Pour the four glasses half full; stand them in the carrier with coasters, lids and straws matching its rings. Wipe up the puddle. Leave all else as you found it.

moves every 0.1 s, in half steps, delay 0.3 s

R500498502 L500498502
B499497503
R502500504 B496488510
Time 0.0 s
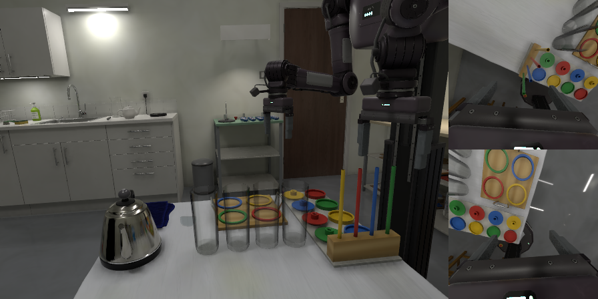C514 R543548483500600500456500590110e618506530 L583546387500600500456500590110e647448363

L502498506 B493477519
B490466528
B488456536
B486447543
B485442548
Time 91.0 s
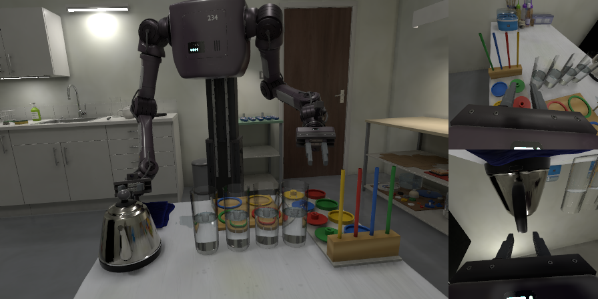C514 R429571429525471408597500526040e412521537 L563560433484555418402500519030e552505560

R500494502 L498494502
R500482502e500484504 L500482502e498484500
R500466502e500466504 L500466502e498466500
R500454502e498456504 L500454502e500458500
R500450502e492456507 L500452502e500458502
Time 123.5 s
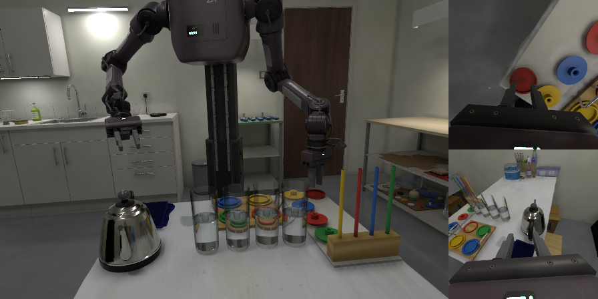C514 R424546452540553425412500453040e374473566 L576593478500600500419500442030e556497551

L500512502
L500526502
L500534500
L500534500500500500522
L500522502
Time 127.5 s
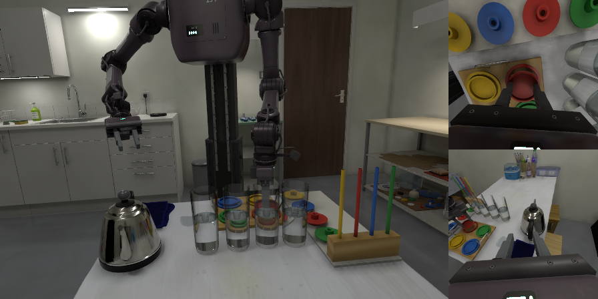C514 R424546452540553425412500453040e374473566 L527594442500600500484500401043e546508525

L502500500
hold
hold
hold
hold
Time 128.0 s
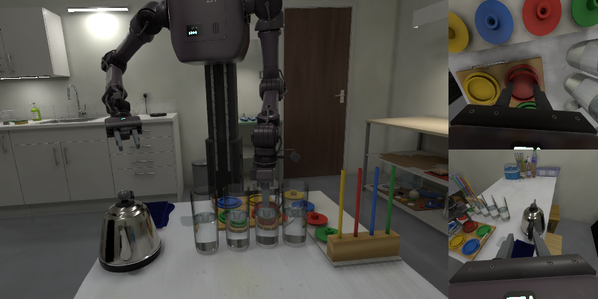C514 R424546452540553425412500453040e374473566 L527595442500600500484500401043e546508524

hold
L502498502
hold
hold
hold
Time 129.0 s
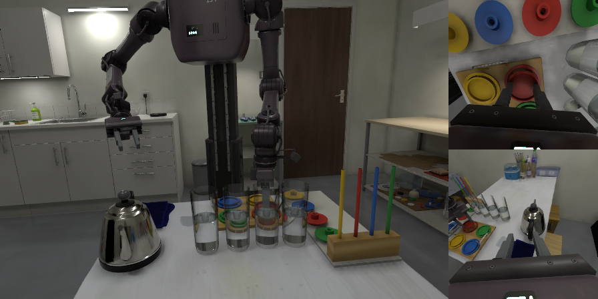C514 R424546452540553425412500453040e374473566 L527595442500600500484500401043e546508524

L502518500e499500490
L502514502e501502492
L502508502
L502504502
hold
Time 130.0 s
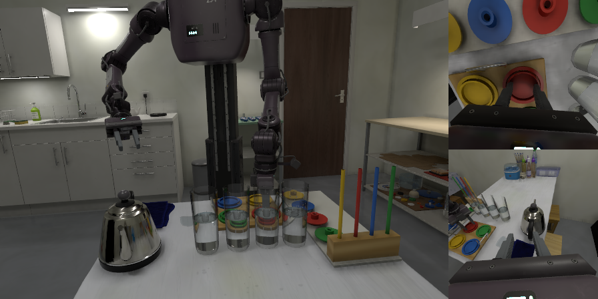C514 R424546452540553425412500453040e374473566 L527600442500600500484500401043e547508522

L502496500
L500462500
L500422500
L498402498
L492398497
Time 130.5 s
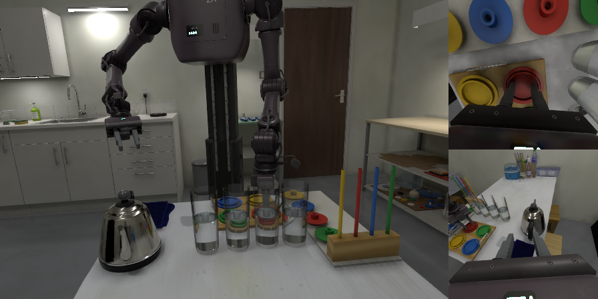C514 R424546452540553425412500453040e374473566 L527599442500600500485500401033e547508522

L487398491
L485400485
L474406476
L464414468500502502540
L451430455500502502540
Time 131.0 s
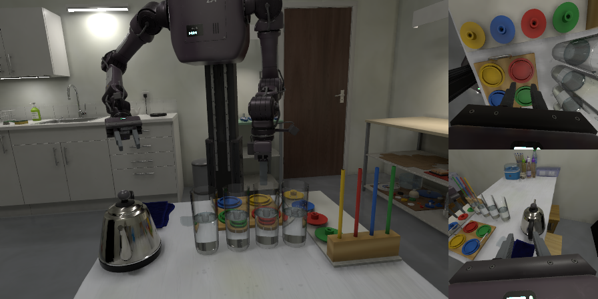C514 R424546452540553425412500453040e374473566 L525572440500600500485500401030e545507528

L440450444500500500540
L431470437500500500540
L429484435500500500540
L427494435500500500540
L427498435500500500533
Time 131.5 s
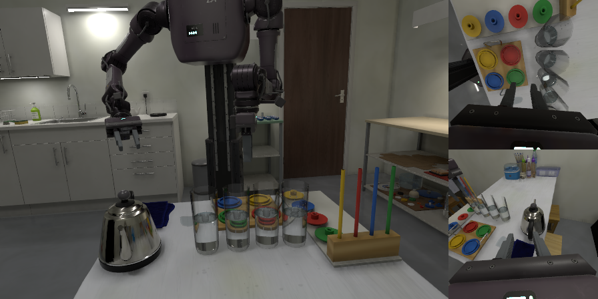C514 R424546452540553425412500453040e374473566 L511553428500600500484500401031e541509516

L427500435
L429506435
L446528450
L470552472
L489546491
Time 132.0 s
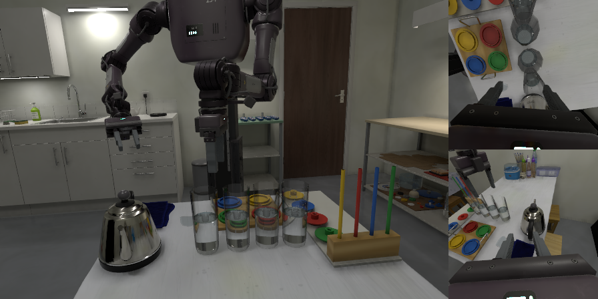C514 R424546451540553425412500453040e374473567 L492552411501600501484501401085e531506492

L498520500
hold
hold
hold
hold
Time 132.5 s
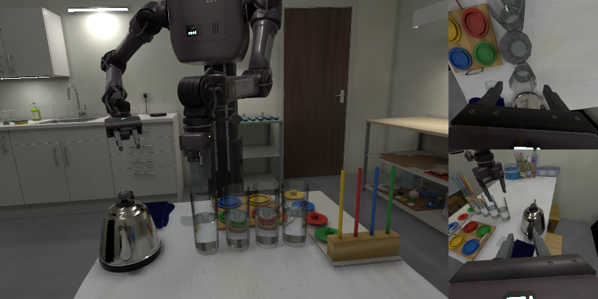C514 R424546452540553425412500453040e374473567 L484561404500600500484500401086e526502484

hold
hold
hold
hold
hold
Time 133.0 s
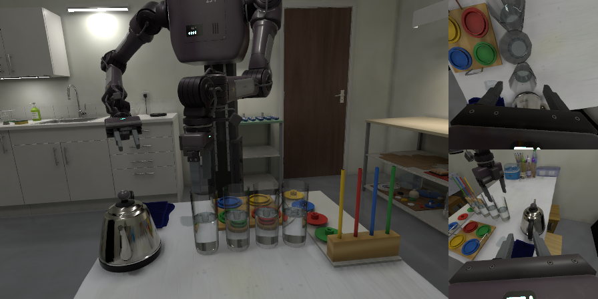C514 R424546451540553425412500453040e374473567 L484561404500600500484500401086e526502484

L504498502
hold
hold
hold
hold
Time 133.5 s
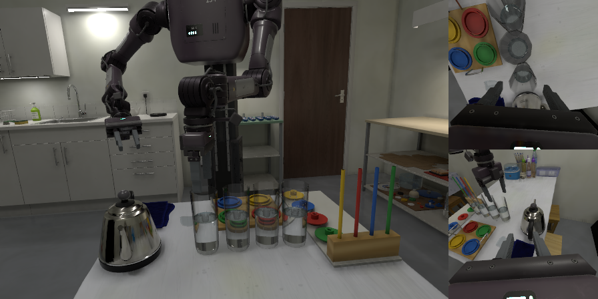C514 R424546452540553425412500453040e374473567 L484561404500600500484500401086e526502484

hold
L504514504
L506528504
L504540504
L502548502
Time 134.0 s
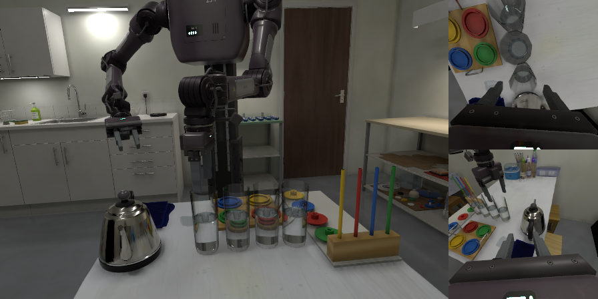C514 R424546452540553425412500453040e374473567 L484562404500600500484500401086e526502484

L502546502
L502534500498500500460e503494488
L502520502498500500460
L504508502500500502460
hold
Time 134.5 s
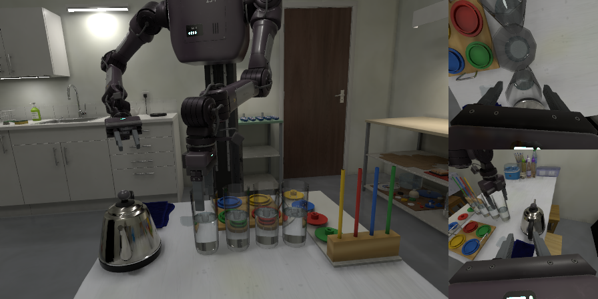C514 R424546452540553425412500453040e374473567 L484573404500600500484500401086e526501483

hold
L500498502500500500460
L502500502500500500460
L502500502500500500490
L502500504500500500490
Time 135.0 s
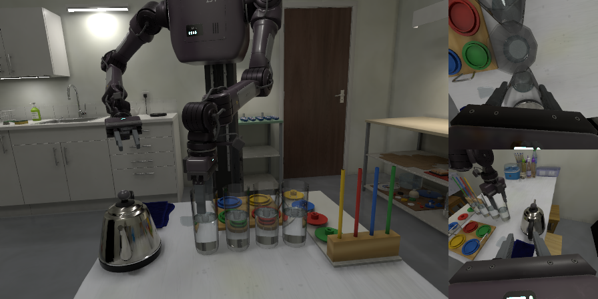C514 R424546452540553425412500453040e374473567 L484575404500600500484500401066e526501482

L502498504500500500490
hold
hold
hold
hold
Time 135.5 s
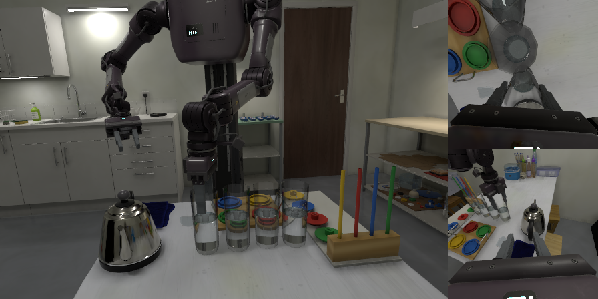C514 R424546451540553425412500453040e374473567 L484575404500600500484500401066e526501482

L502500502
hold
L500494506
L498468528
L498440552
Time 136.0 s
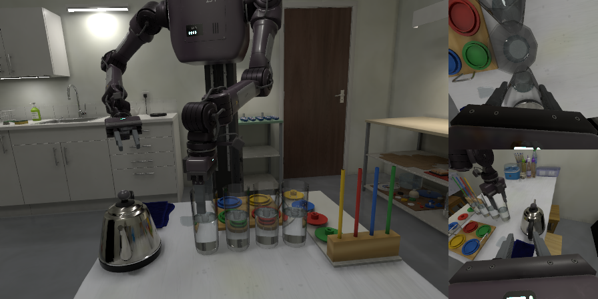C514 R424546452540553425412500453040e374473567 L484575404500600500484500401066e526501482

R502498504500500500500 L501440578498498500500
L514460593498496500500
L542478589500494500500
R504498502 L565488576500490500500
L581496567500488500500
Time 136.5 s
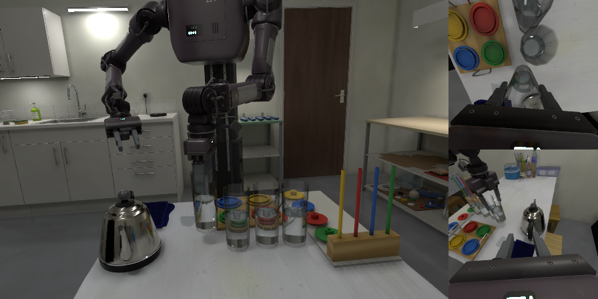C514 R424546451540553425412500453040e374473567 L484566417500600500485500401066e530506493

L583498566502488500500
L564496580502486500500
L535496594500484500500
L501498600500484500500
L477500598500486500500
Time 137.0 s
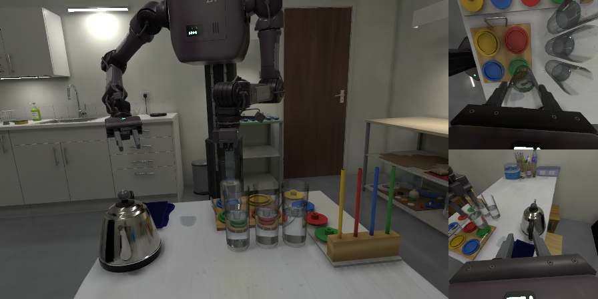C514 R424546451540553425412500453040e374473566 L503564437500600500495500400066e543509516

L468508586500488500500
L473514570500490500500
L485510539502494500500
L495502514
hold
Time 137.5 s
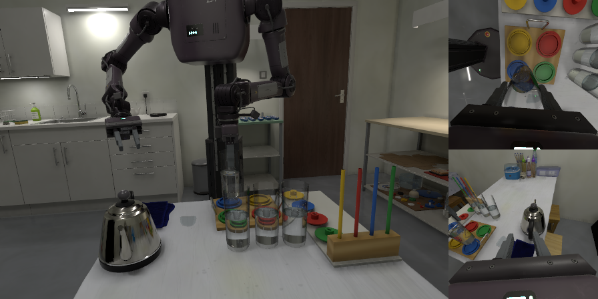C514 R424546452540553425412500453040e374473566 L500566463500600499508499400066e558505531

hold
hold
hold
hold
L502500500
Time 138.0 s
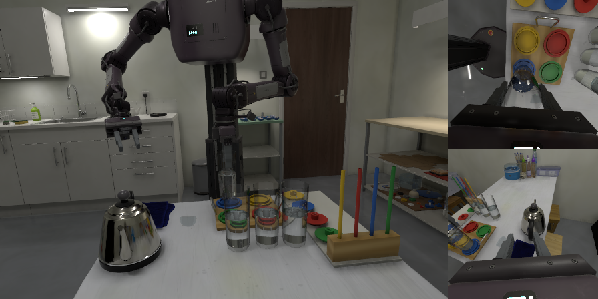C514 R424546452540553425412500453040e374473566 L499567466500600500510500401066e560504532

L502506500
L502510500
L502512500
L502512502
L502512502
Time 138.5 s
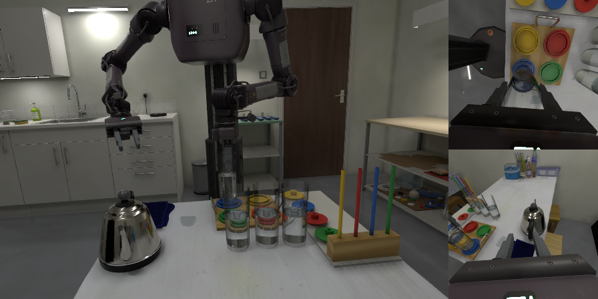C514 R424546452540553425412500453040e374473566 L499568466500600500510500400066e560504532

L502506502
hold
hold
L502502502500500500517
hold
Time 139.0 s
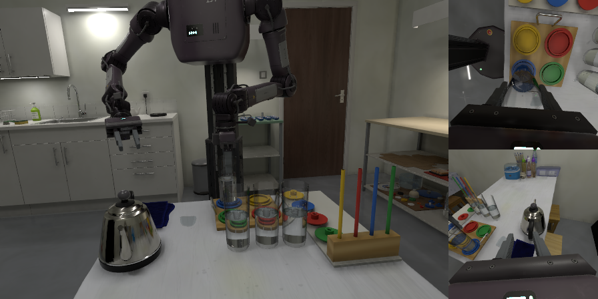C514 R424546452540553425412500453040e374473566 L499571466500600500510500401066e559504532

hold
hold
hold
hold
L504496502
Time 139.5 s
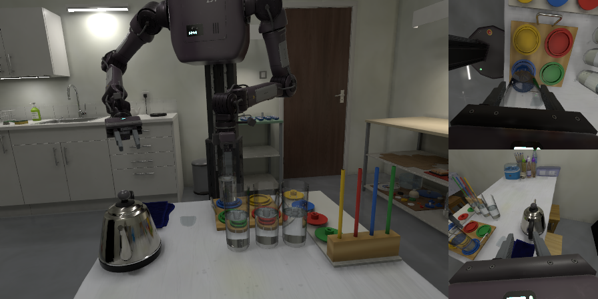C514 R424546452540553425412500453040e374473566 L499572466500600500510500401080e558504532

L504462502
L504418500500500500503e512496499
L513404485
L530418466
L546450441
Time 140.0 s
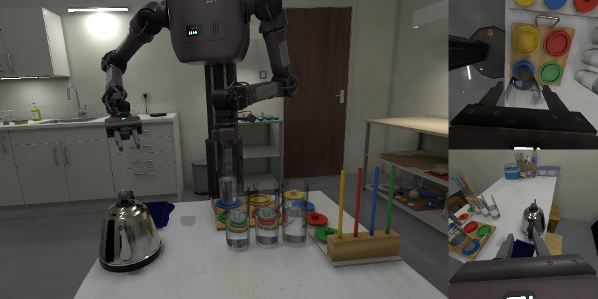C514 R424546452540553425412500453040e374473566 L499566466500600500510500400083e559504532

L561482422
L568498415
L570500413498500500500
L568500413
L568502413
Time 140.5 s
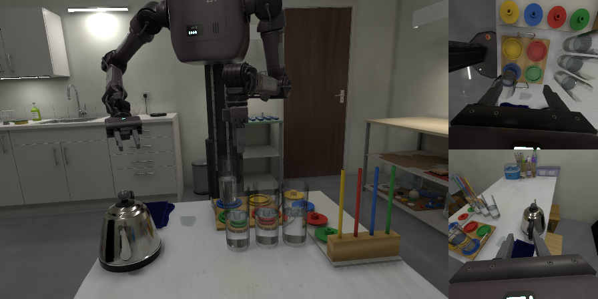C514 R424546452540553425412500453040e375473566 L510551451500600500510500401086e553506531

L568502413
L568500413
L568502413
L568506415
L554530436
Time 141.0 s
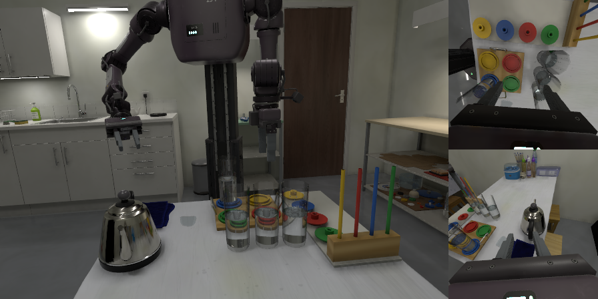C514 R424546452540553425412500453040e374473566 L528552426500600500510500400086e542509517

L533556462
L517546483
L506518498
L502502502
hold
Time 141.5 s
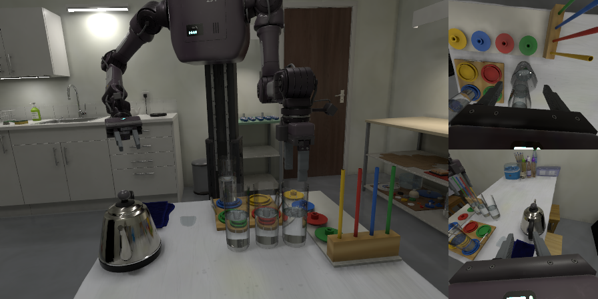C514 R424546451540553425412500453040e374473566 L541560408499600500510501400086e541508500

hold
hold
hold
hold
L500500502
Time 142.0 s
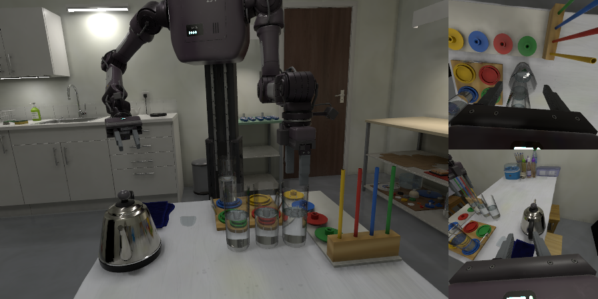C514 R424546452540553425412500453040e374473566 L541561408500600500510500400086e541508499

hold
hold
hold
hold
L500512502
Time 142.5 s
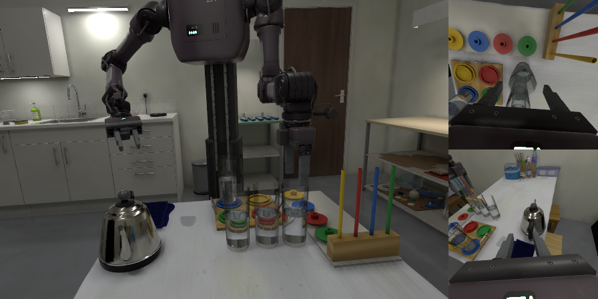C514 R424546452540553425412500453040e374473566 L541562408500600500510500400086e541508499

L498528504
L498540504
L500548502
L502544500
L502536502500500500460
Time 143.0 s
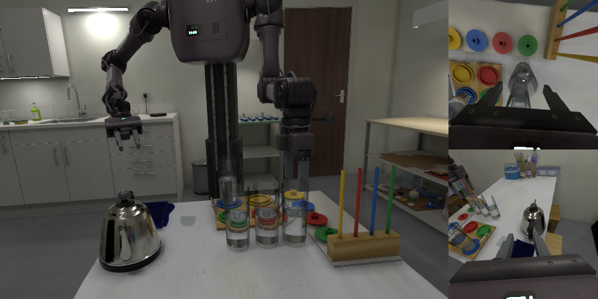C514 R424546452540553425412500453040e374473566 L540566408500600500510500400086e541508499

L502520502500500500460
L502508502500500500460
L502502502500500500460
L502500502500500500460
L502500502500500500490
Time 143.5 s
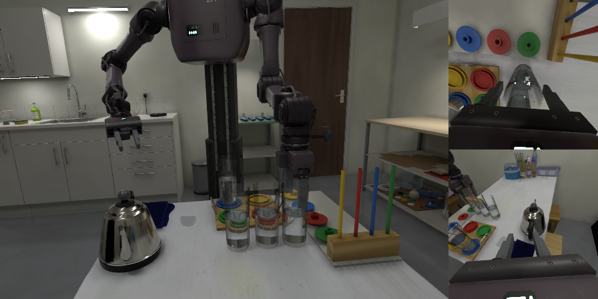C514 R424546451540553425412500453040e374473566 L540575408500600500510500400084e540507498

L502500502500500500490
L502500502500500500490
hold
hold
hold
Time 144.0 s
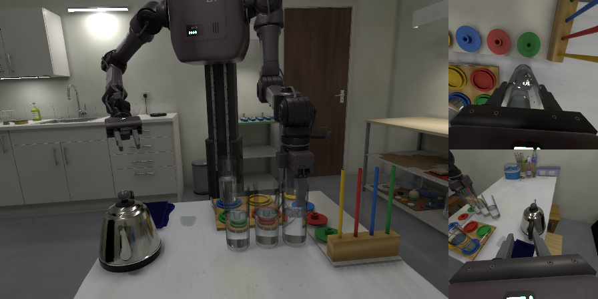C514 R424546452540553425412500453040e374473566 L540575408500600500510500400066e540507498

hold
hold
hold
L498468528
L494440559
